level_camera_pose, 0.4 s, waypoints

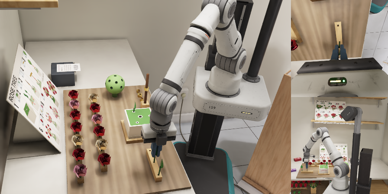R 98 782 782, -1 100 -1, 97 1 23, 5. Base. Camera 870, 5 57 82, 100 -8 0
R525695446499600499597501523005 B500500500

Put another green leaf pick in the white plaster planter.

R525689446500600499597501524000
